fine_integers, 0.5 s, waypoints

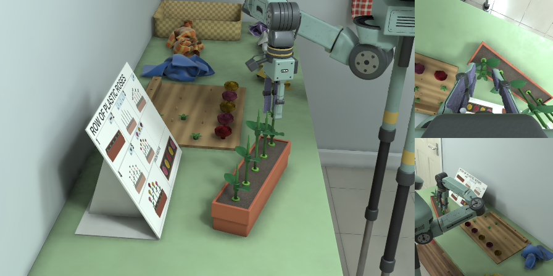R 508 252 177, 0 0 -100, -32 95 0, 34. Base. Camera 603 1711 806, 5 -89 -44, -100 -7 3
50781,25208,17705,-5168,30977,-7,3383,0,0,0

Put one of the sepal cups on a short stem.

50779,25194,16852,-5164,30968,-12,4924,-5,0,0
